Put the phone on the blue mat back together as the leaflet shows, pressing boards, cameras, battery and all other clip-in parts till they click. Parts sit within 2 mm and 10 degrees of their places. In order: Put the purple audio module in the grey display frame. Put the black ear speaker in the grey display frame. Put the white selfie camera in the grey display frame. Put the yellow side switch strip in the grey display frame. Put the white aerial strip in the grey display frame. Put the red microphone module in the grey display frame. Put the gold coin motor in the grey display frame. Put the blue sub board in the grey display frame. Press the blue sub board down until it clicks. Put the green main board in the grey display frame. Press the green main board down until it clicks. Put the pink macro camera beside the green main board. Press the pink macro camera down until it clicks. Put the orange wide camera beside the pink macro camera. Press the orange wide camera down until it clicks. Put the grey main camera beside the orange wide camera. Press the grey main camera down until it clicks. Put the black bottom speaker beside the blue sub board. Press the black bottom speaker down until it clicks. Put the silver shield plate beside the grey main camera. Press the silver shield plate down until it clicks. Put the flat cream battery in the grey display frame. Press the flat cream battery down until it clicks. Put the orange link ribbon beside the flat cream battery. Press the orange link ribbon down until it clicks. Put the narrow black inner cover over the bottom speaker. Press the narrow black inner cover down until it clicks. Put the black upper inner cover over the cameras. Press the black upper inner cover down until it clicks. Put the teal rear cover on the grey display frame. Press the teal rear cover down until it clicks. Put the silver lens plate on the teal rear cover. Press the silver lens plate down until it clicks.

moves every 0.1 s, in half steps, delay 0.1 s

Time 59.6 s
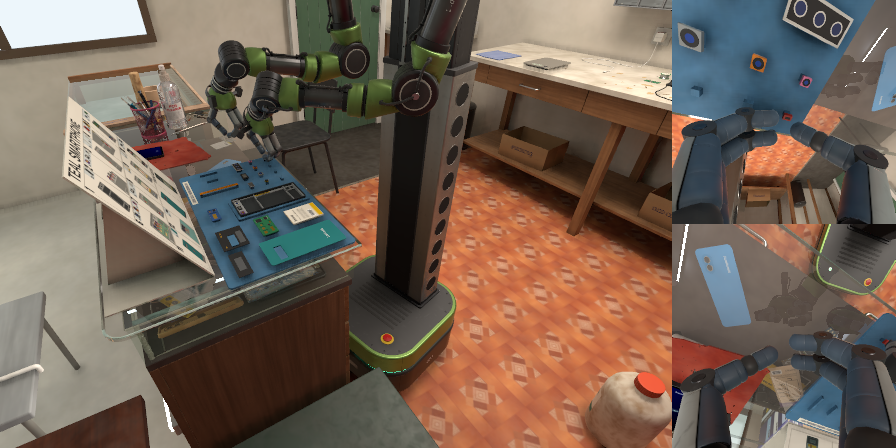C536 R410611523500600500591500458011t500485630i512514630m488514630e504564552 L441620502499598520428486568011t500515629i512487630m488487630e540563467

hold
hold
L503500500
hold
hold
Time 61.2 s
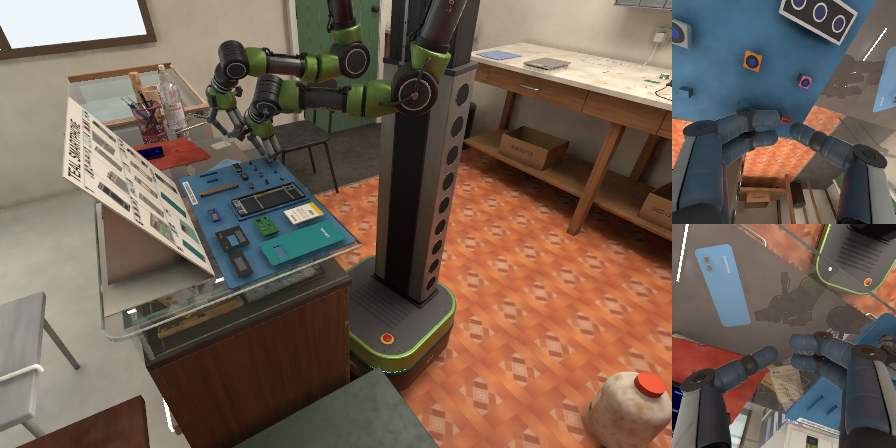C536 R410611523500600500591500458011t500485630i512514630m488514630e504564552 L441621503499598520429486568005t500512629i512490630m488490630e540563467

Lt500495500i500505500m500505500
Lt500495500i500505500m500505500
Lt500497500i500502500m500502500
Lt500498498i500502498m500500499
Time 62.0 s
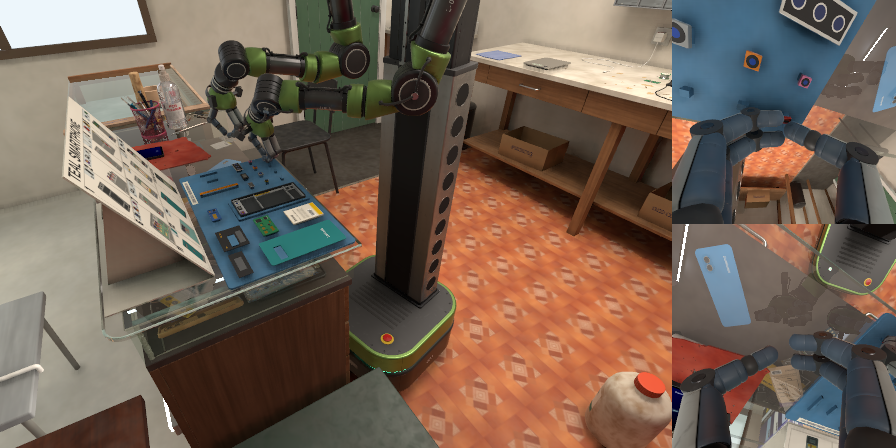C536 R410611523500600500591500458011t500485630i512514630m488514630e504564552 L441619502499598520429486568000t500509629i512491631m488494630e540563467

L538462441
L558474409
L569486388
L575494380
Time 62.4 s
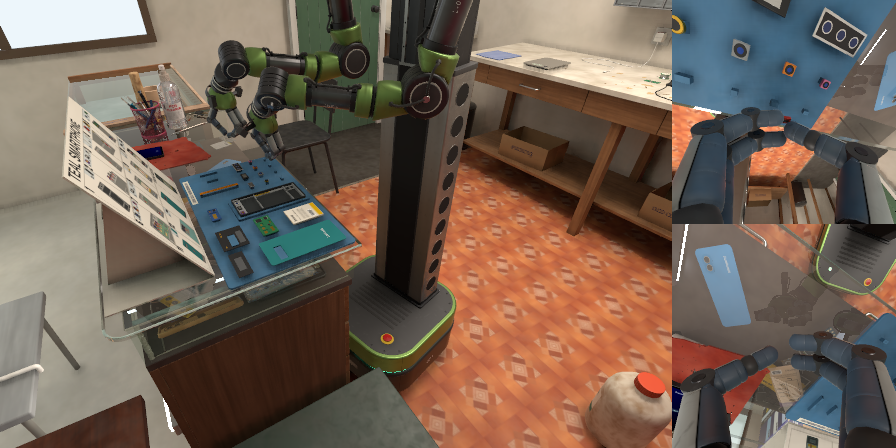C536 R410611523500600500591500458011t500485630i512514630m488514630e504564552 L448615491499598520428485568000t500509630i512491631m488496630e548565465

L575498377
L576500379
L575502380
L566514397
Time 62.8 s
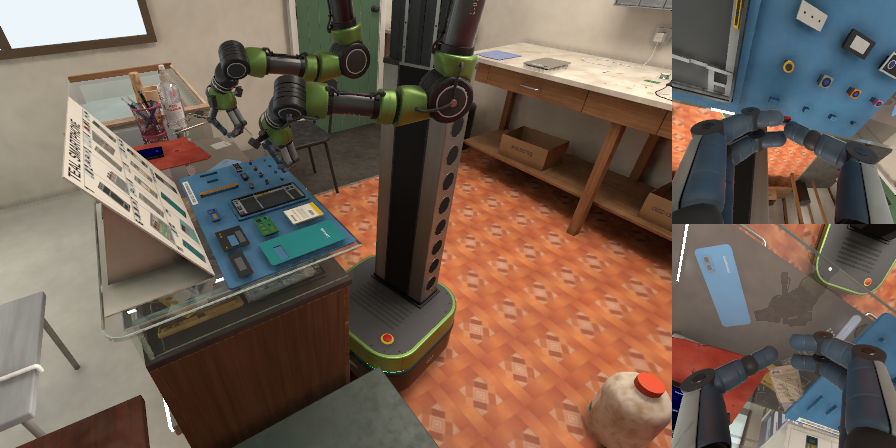C536 R411611523500600500591500458011t500485630i512514630m488514630e504564552 L460615472498598520428485568000t500509630i512491631m488496630e558566463

L549530423
L530534453
L515526478
hold
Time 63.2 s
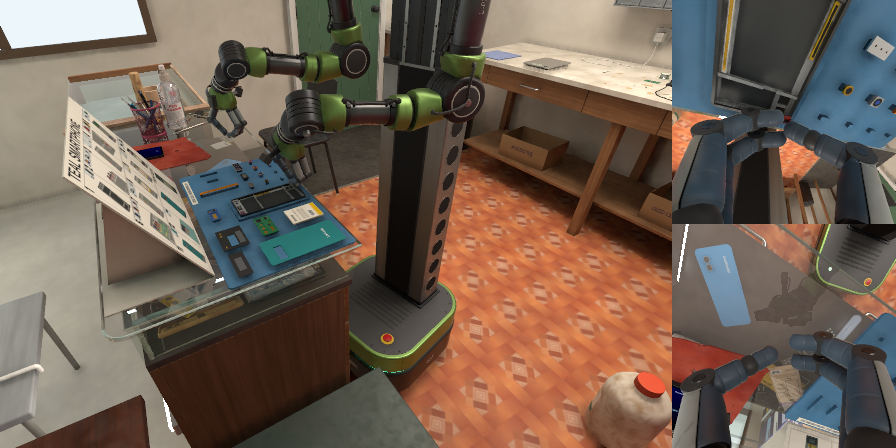C536 R411611522500600500591500458011t500485630i512514630m488514630e504564552 L465618462499598520429485568000t500509630i512491631m488496630e561566463

hold
hold
hold
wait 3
L501502499503512494500
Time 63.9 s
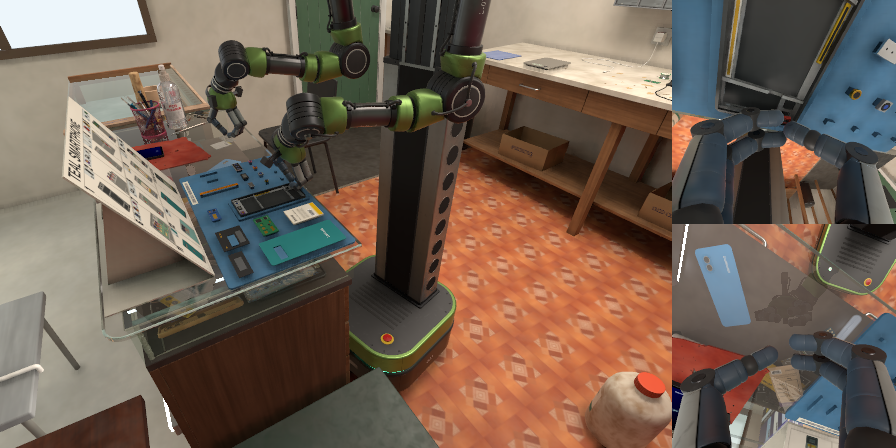C536 R411611523500600500591500458011t500485630i512514630m488514630e504564552 L466620461499598520429486568000t500509630i512491631m488496630e562566463

L500504497505522490500
L500504497505522490500
hold
L501500501500506497500
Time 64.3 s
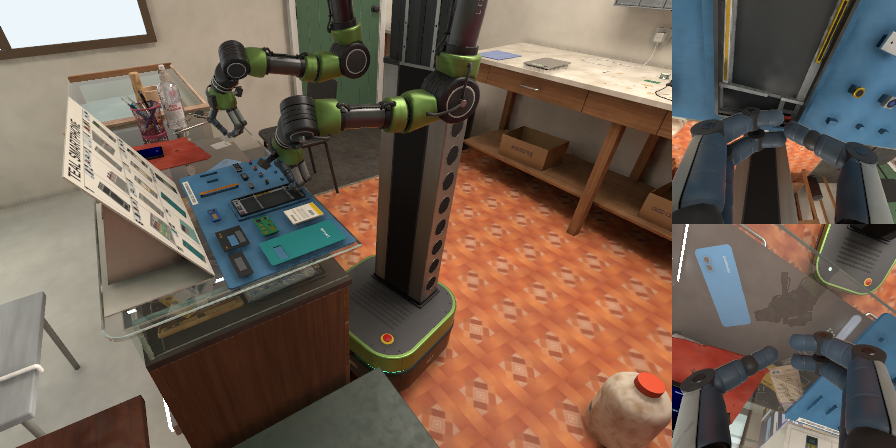C536 R410611523500600500591500458011t500485630i512514630m488514630e504564552 L466620461505598521435487574000t500509630i512491631m488496630e556566462

hold
hold
hold
hold
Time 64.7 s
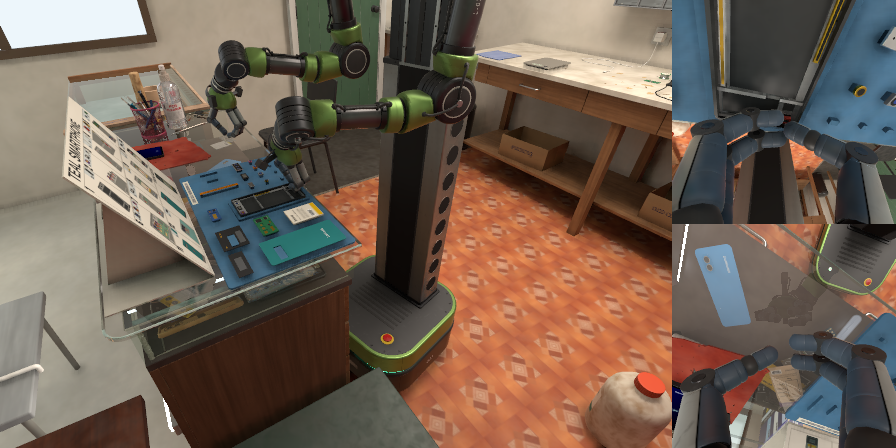C536 R411611523500600500591500458011t500485630i512514630m488514630e504564552 L466620461506598521436488575000t500509630i512491631m488496630e556566462

hold
L500502500
L501502501
hold
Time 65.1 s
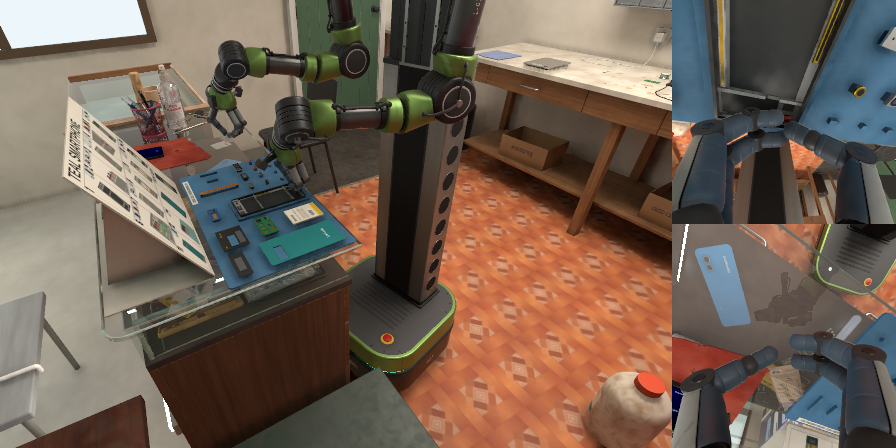C536 R410611523500600500591500458011t500485630i512514630m488514630e504564552 L465620461506598521436488575000t500509630i512491632m488496630e556566461

Li500506496
hold
hold
hold
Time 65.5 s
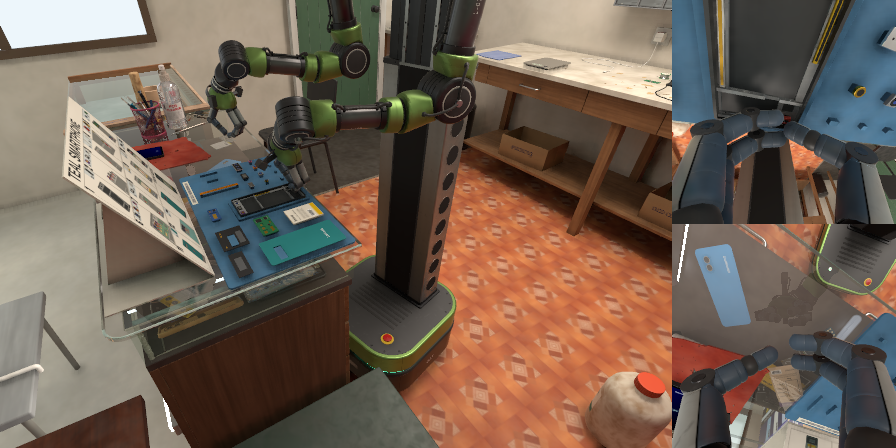C536 R411611523500600500591500458011t500485630i512514630m488514630e504564552 L466620461506598521436487575000t500508630i512491631m488496630e556566461

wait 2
Lt500499500i500503499
Lt500499500i500501500
Lt500502500i500498500m500498500
Lt500503500i500497500m500497500
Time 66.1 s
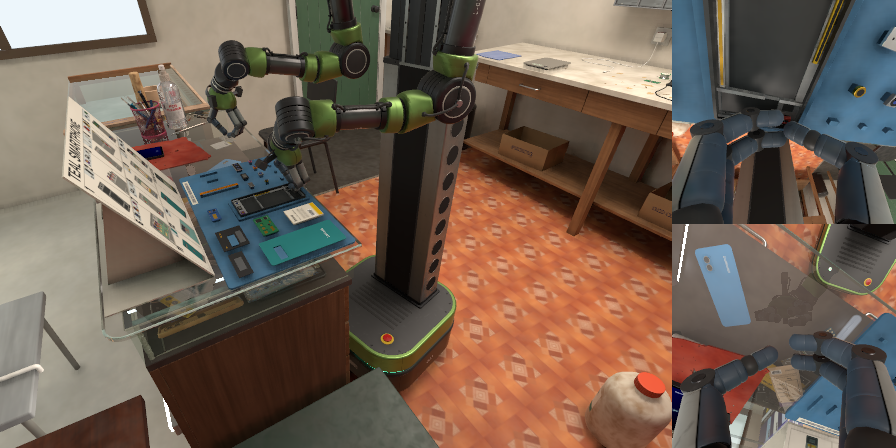C536 R411611523500600500591500458011t500485630i512514630m488514630e504564552 L466620461506598521436487575000t500508630i512491632m488496630e556566462

Lt500505500i500496500m500495500
Li500498500
Lm500498500
Lt500502501
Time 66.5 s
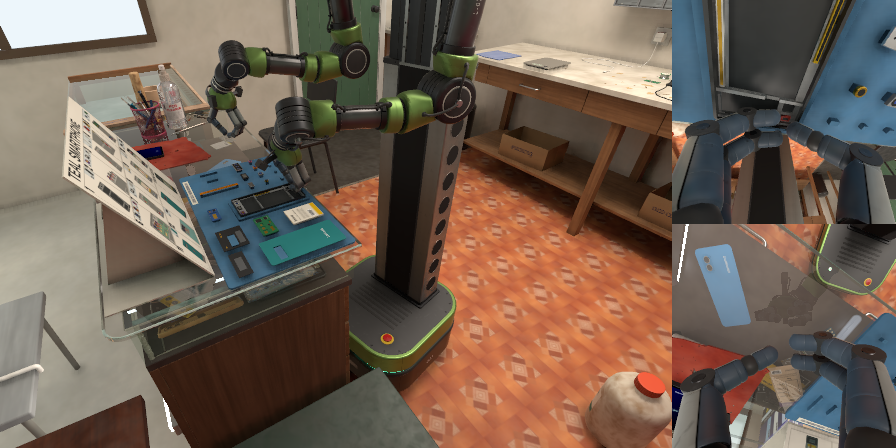C536 R411611523500600500591500458011t500485630i512514630m488514630e504564552 L466621461506598521436488575006t500512629i512487632m488491630e556566462

Lt500502501
hold
hold
Lt500502501
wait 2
R517498477500498500500 L503472500
R535498449499494501500 L506448492500498500500
R559498416500478503500 L515434460497492500500t500500501m500498500
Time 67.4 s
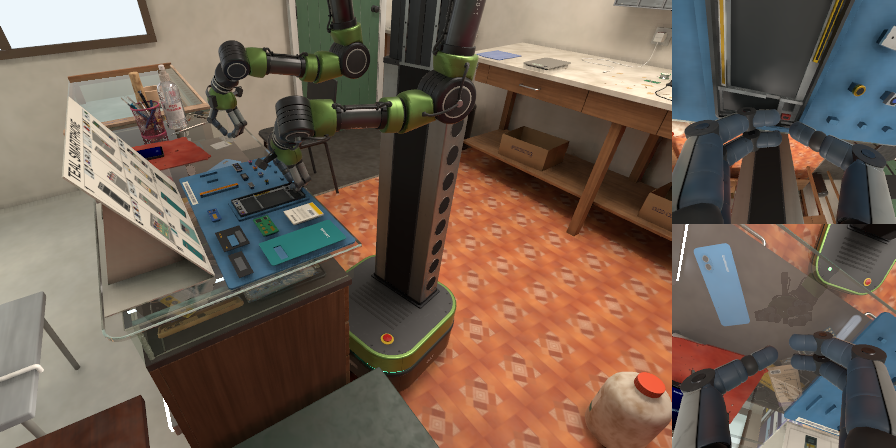C536 R412611520500600500591500458011t500485630i512514630m488514630e504564553 L466618461506598521436487575008t500514630i512487632m488491630e556566462

R574498394498460504500 L528442421493484501500t500499500m500497501
R585500379500446506500 L538462387490478501500i500501499
R588498374500442506500 L546480369489476499500t500499499
R590498370500440506500 L547492362487474498500
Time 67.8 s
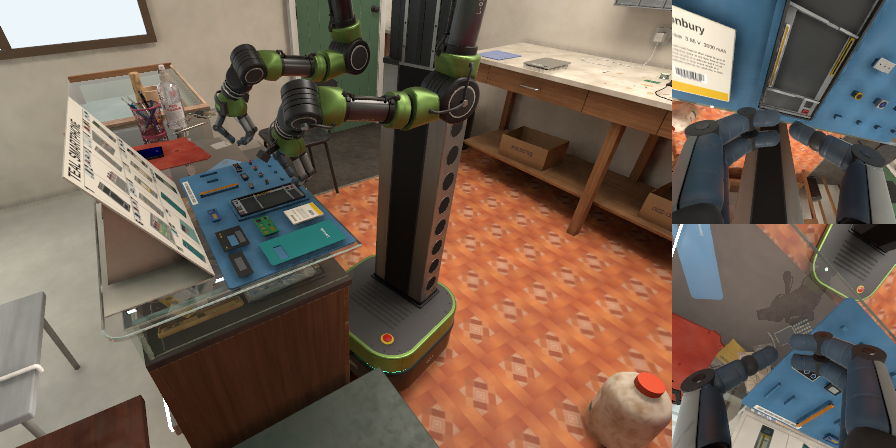C536 R424611502496600501598504481011t500485630i512514630m488514630e503563560 L470610446503598518429490569008t500514630i512488631m488489630e558566461

R590500370498438504500 L548498359487474498500
R590500370498438504500 L545498359486474499500
R589502372498438504500 L546500358486474499500
R586512375498442504500 L548500359486474499500
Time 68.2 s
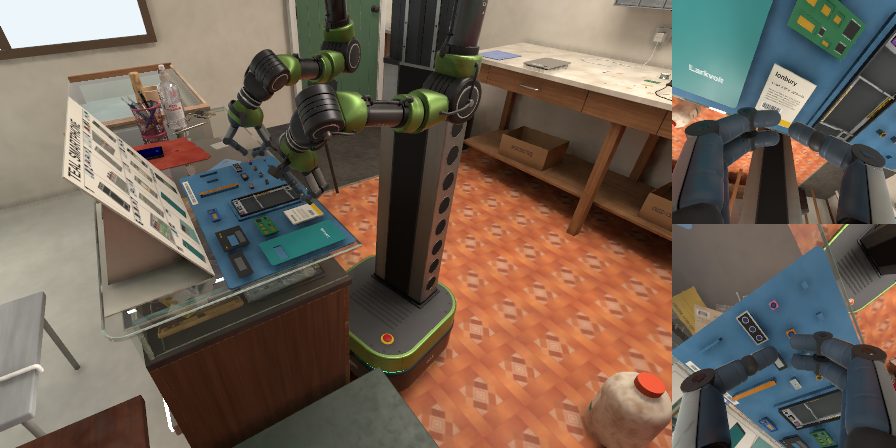C536 R437611482493600499599507514011t500485630i512514630m488514630e496564562 L477610424501599512419494559008t500513630i512488631m488489631e558566460

R580526386498448504500 L548500359486474499500
R559546416497464503500 L548500359486474499500
R535560452 L546498358486474499500
R515550481 L546498358487476501500
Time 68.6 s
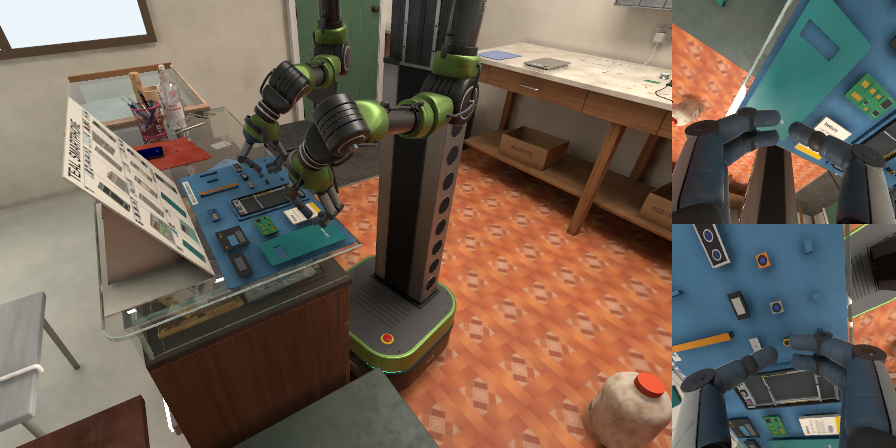C536 R447616467491600498593509535011t500485630i512514630m488514630e492565558 L483610404500600507413497549008t500513629i512488631m488489631e557566456

L546498361487478501500
R503512500 L543498369492484500500
L539498383
L527498416
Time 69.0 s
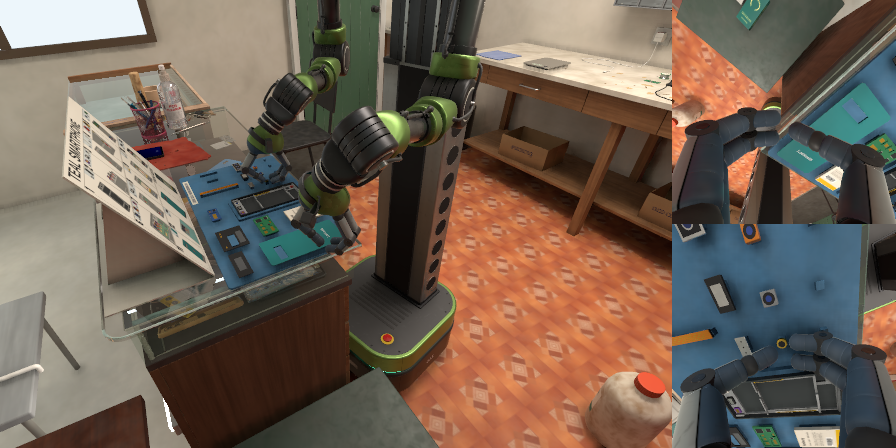C536 R448621466492600497593509537011t500485630i512514630m488514630e491565558 L491610380500600501408499538008t500513629i512488631m488489631e553564446

L516498453
hold
hold
hold
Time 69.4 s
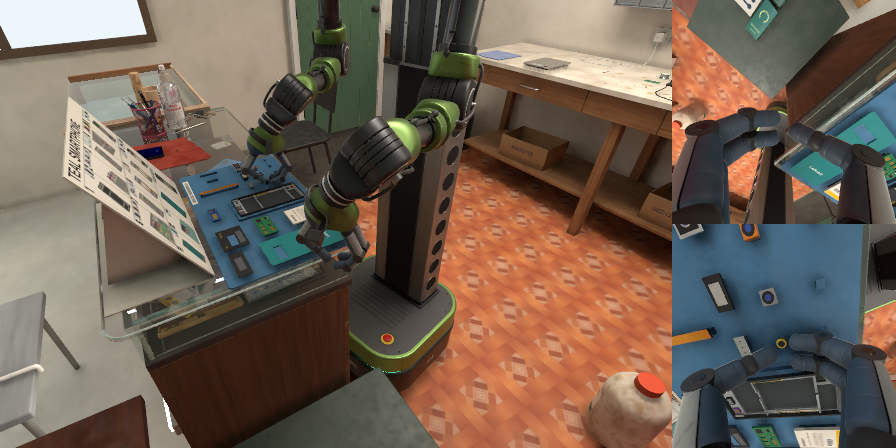C536 R448621466492600497593509537011t500485630i512514630m488514630e491565558 L493610374500600501407500538008t500513629i512488631m488489631e551563442

hold
hold
hold
R499500501
hold
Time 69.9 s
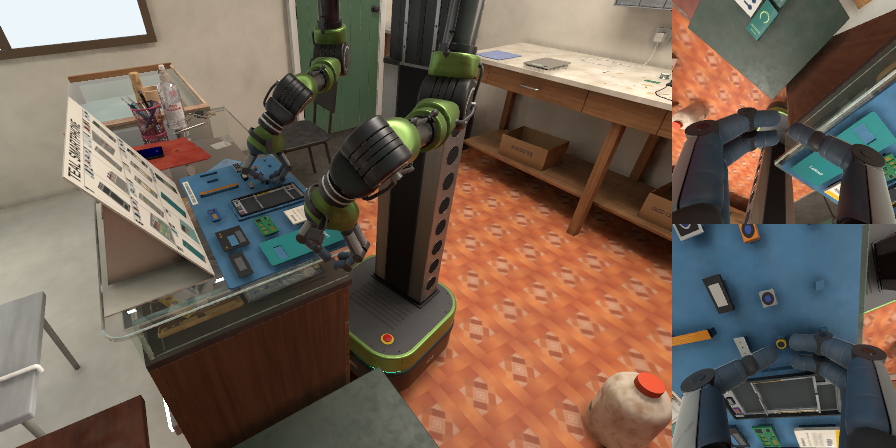C536 R448621466492600497593509537011t500485630i512514630m488514630e491565558 L493610374500600501407500538008t500513629i512488631m488489631e551563442

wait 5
R500498503
Rt500504500i500496500m500496500
R501498504t500505500i500495500m500495500
Rt500505500
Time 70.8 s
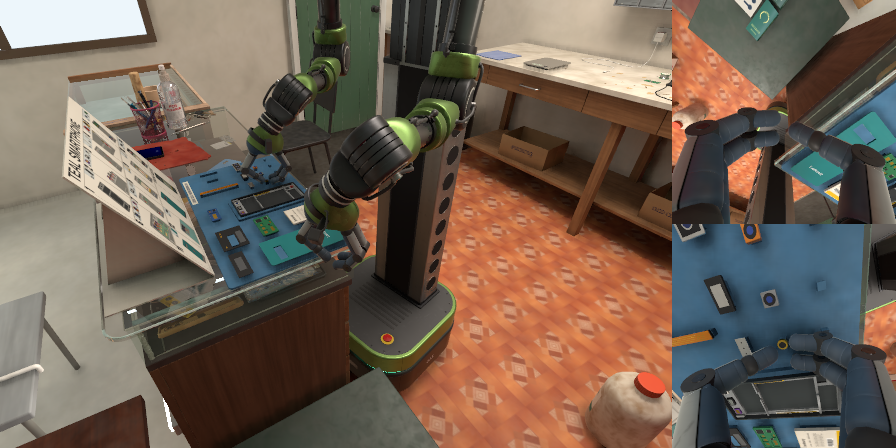C536 R448621466492600497593509537008t500487630i512512630m488512630e491565558 L493610374500600501407500538008t500513629i512488631m488489631e551563442

Rt500505500i500495500m500495500
Rt500505500i500495500m500495500
Rt500501500i500499500m500500499
R501498501t500502498i500498498m500500499
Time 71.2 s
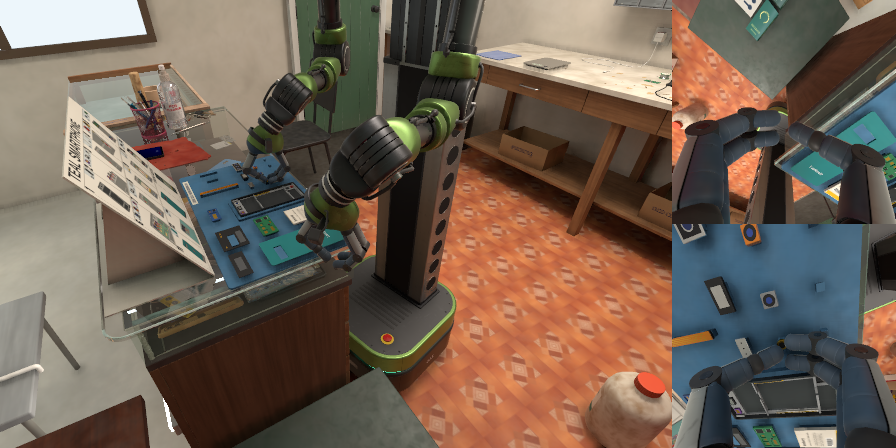C536 R448621466492600496593509537000t500491630i512509631m488507631e491565558 L493610374500600501407500538008t500513629i512488631m488489631e551563442

R507482499501498499500t500503497
R519464491t500504498i500496498m500499500
R551460470503498494500
R580474454503500492500t500502499i500496498
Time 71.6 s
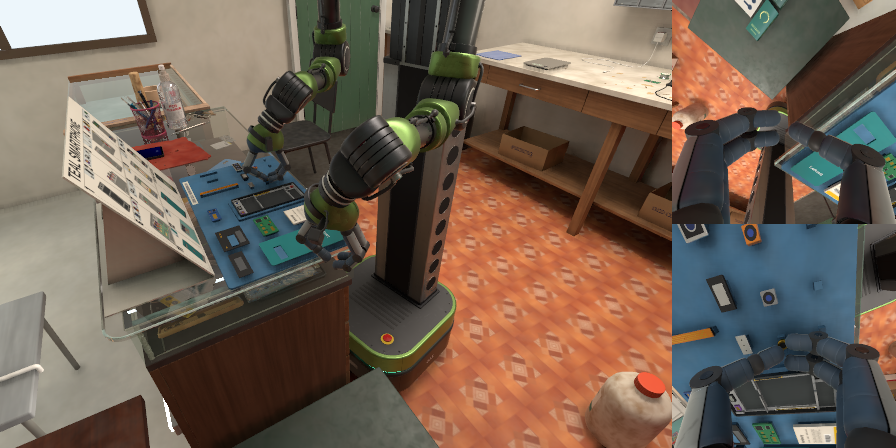C536 R449619466492600497592508537000t500492629i512510631m488507630e491565558 L493610374500600501407500538008t500513629i512488631m488489631e551563442

R583504451503500492500
R567526463502500493500
R541530479
hold
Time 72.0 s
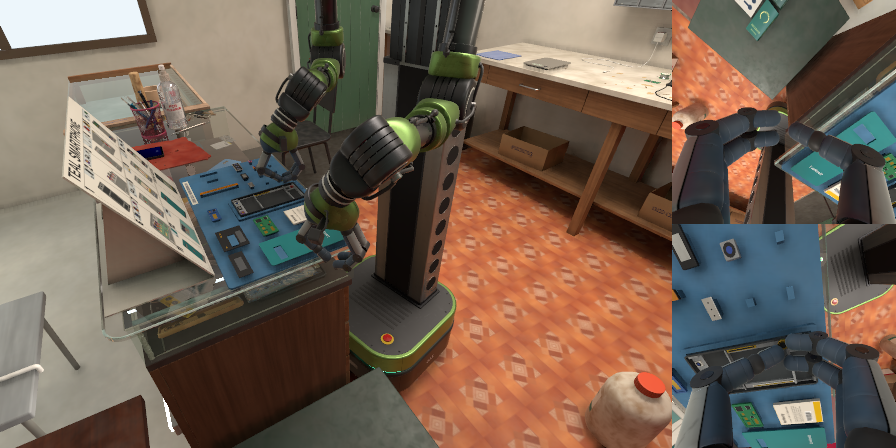C536 R460618459496600499593505537000t500492630i512510631m488506630e488566552 L493610374500600501407500538008t500513629i512488631m488489631e551563442

hold
hold
hold
hold
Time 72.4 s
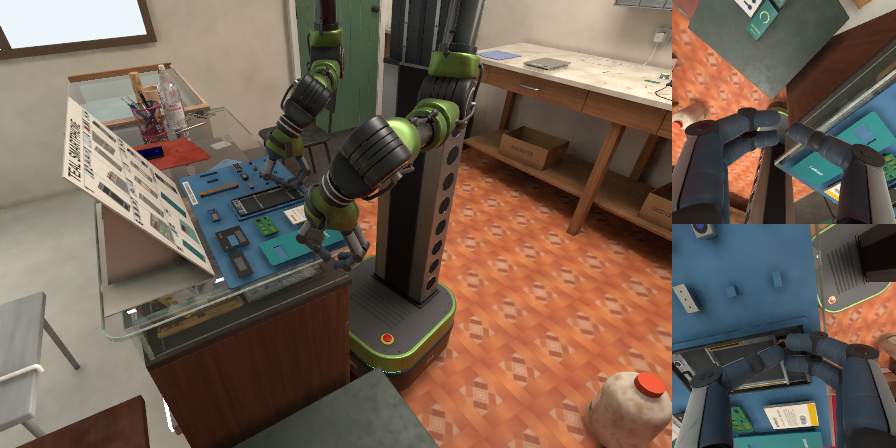C536 R462620458497600499593503538000t500492630i512510631m488506630e488566551 L493610374500600501407500538008t500513629i512488631m488489631e551563442

hold
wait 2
R499502501500500494500
R499504501500500492500
R497504500500500492500
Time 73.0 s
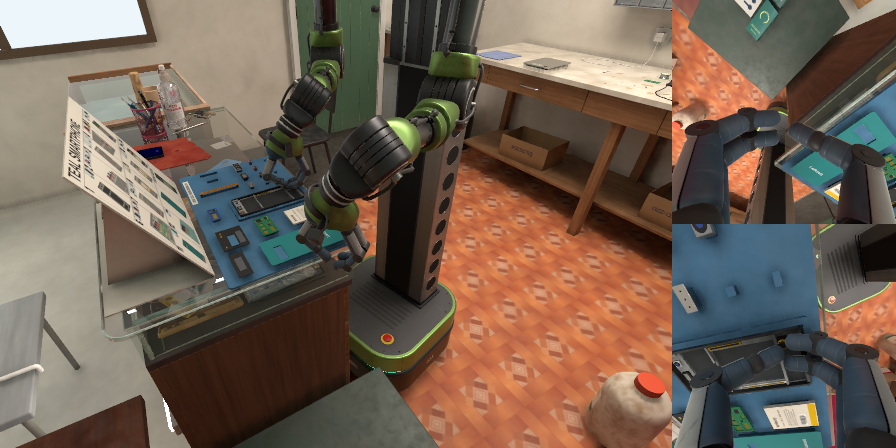C536 R462620458497600499593503538000t500492630i512510631m488506630e488566551 L493610374500600501407500538008t500513629i512488631m488489631e551563442

R499502501500500494500
hold
hold
hold
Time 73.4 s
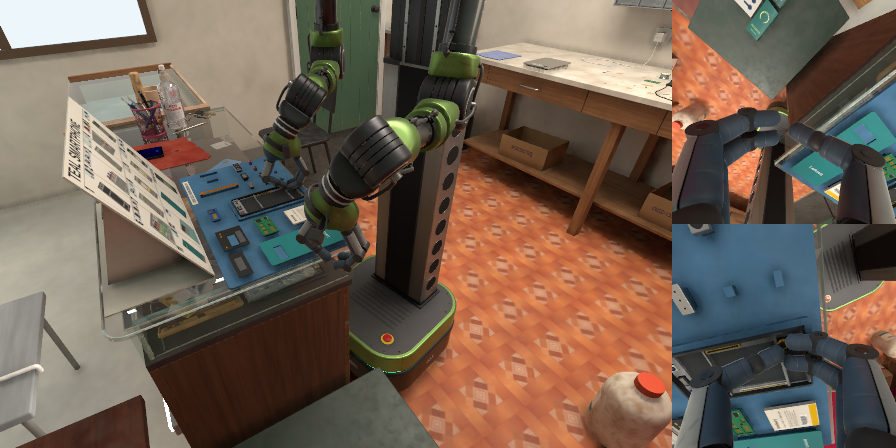C536 R462621457501600499593499538000t500492630i512510631m488506630e488566550 L493610374500600501407500538008t500513629i512488631m488489631e551563442

hold
hold
hold
R503500503
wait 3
R500500503t500501500
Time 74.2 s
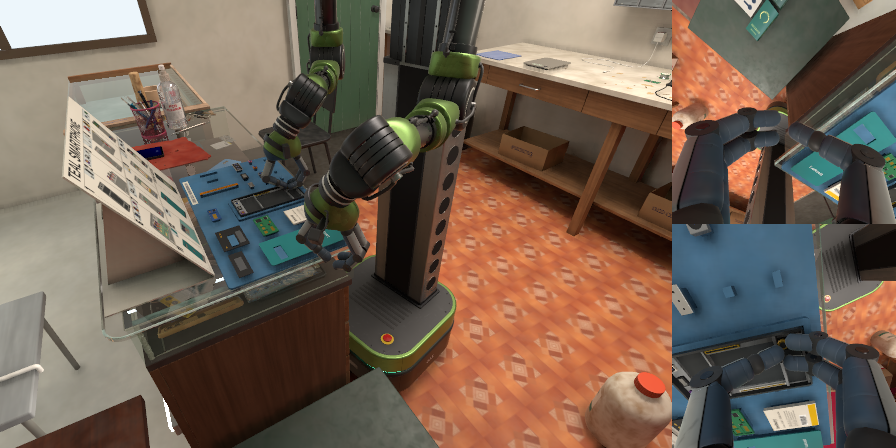C536 R462621457501600499593499538000t500492630i512510631m488506630e488566551 L493610374500600501407500538008t500513629i512488631m488489631e551563442

Ri500499499
Rt500499500i500501500m500501500
Rt500497500i500502500m500503500
Rt500496500i500504500m500504500
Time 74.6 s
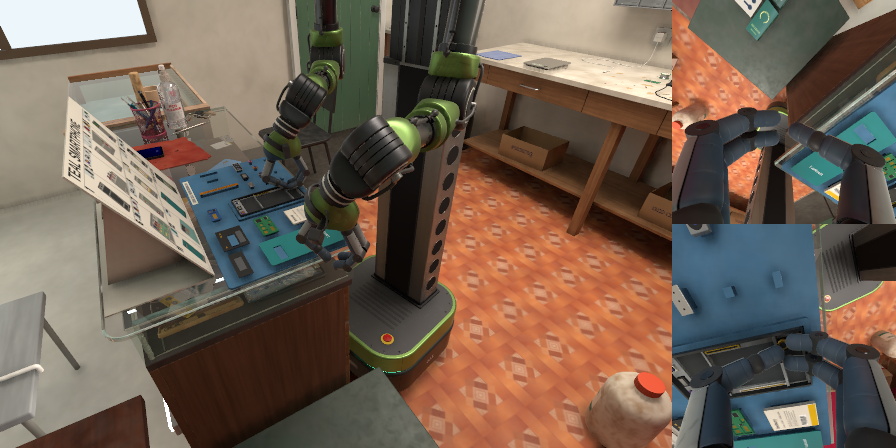C536 R462621458501600499593499538001t500491629i512511631m488507630e488566551 L493610374500600501407500538008t500513629i512488631m488489631e551563442

Rt500496500m500504500
Ri500504500
Rt500498500
Ri500503501
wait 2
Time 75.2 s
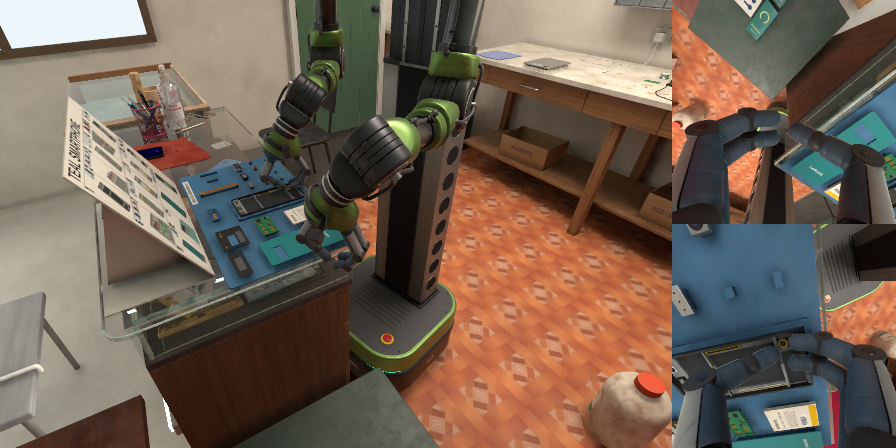C536 R462621458501600499593499538009t500487629i512514631m488511630e488566551 L493610374500600501407500538008t500513629i512488631m488489631e551563442

hold
hold
Ri500502502
hold
Ri500503502
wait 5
R492482494
R478466485500498500500t500495500i500507501m500505500
R448464464500496503500t500492500i500510500m500509500
R422474444498492504500i500504499m500508501
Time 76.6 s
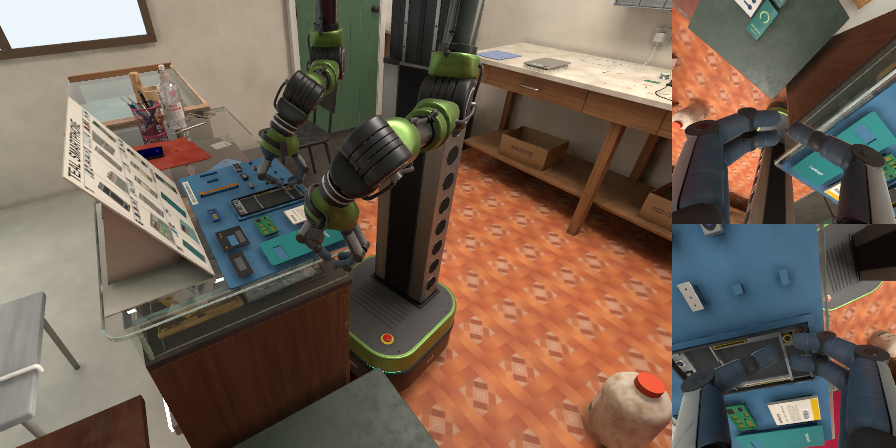C536 R459617455501600499592499538017t500483629i512520632m488515630e488566548 L493610374500600501407500538008t500513629i512488631m488489631e551563442

R400488429498490507500i500500499
R392494423498488507500i500498499
R388498421498488507500
R388498421498488507500
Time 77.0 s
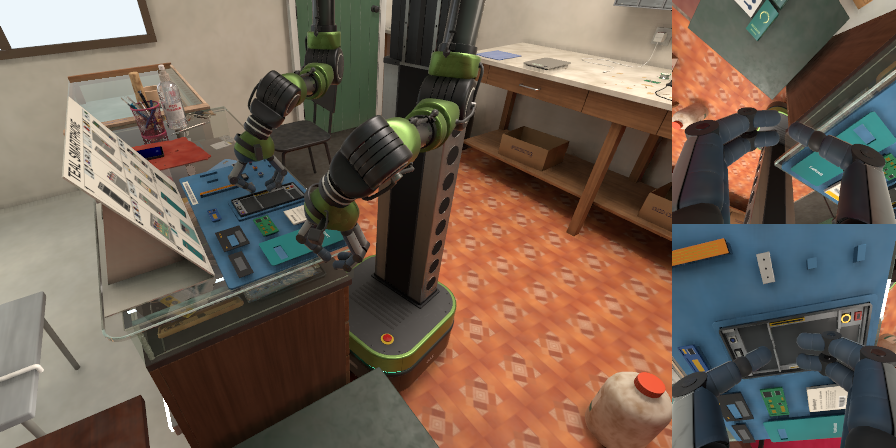C536 R443616444499600499590502544024t500479629i512521631m488519631e485566535 L493610374500600501407500538008t500513629i512488631m488489631e551563442

R388500421497488506500
R394506426497488506500
R418520442
R445534463
